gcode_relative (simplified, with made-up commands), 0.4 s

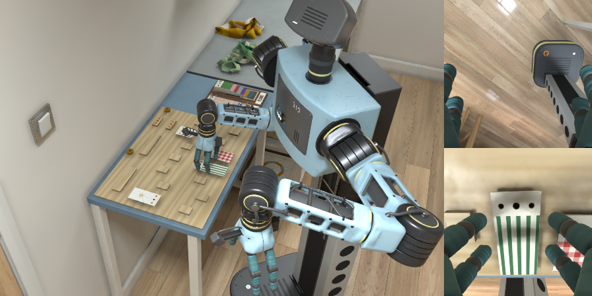R 253 -299 43, 0 0 -100, -66 -76 -1, 57, tips 18 -37 131, 19 36 131, -19 37 131, -19 -36 131. L 384 371 396, 0 0 -100, 0 -100 0, 112, tips 19 66 131, 19 -66 131, -19 -66 131, -19 66 131. Base. Camera 676 936 1288, -27 -69 -67, -94 35 2

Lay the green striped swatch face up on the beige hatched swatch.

T1 G91 G1 X0.2 Y0.0 Z-17.2 A0.0 B0.0 C0.0 S57.8
T1 M100 (thumb) 0.0 -4.5 0.5
T1 M100 (index) 0.0 8.1 0.9
T1 M100 (middle) 0.0 8.0 0.9
T1 M100 (ring) 0.0 -8.1 0.9
